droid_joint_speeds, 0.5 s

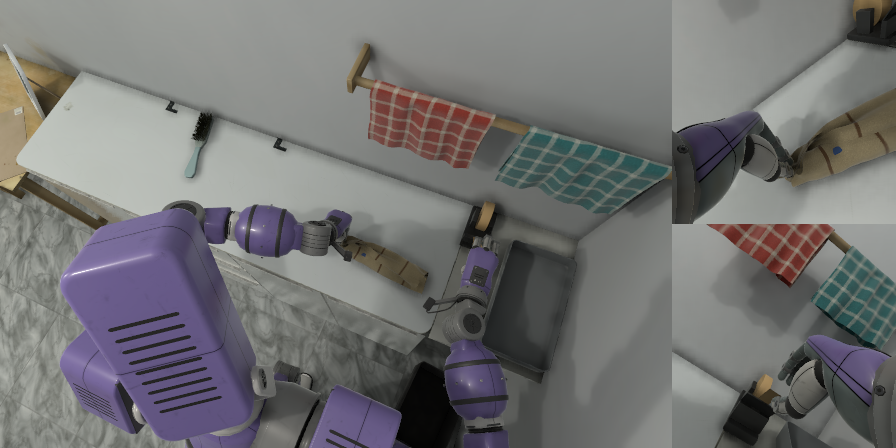R joints 18 53 -20 111 -20 -30 73, 537 -304 940, 64 -1 -77, 77 -1 64, 26, tips 15 26 124, 21 67 125, 4 67 125, -13 68 122. L joints 79 28 -91 100 30 -74 81, 476 34 842, -10 0 -99, -99 1 10, 0, tips 14 -39 125, 20 -50 125, 3 -48 125, -13 -47 121. Torso joints 484. Base. Camera 144 -190 1965, 30 21 -93, 39 -92 -8

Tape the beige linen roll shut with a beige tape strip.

[0.10, -0.13, -0.04, -0.19, -0.06, 0.09, -0.03, 0.73, 0.000, 0.000, 0.000, 0.000, 0.000, 0.000, 0.000, 0.000, 0.000, 0.000, 0.000, 0.000, 0.00, 0.00, 0.00, 0.00, 0.00, 0.00, 0.00, 1.00, 0.000, 0.000, 0.000, 0.000, 0.000, 0.000, 0.000, 0.000, 0.000, 0.000, 0.000, 0.000, 0.000, 0.000, 0.000, 0.000]
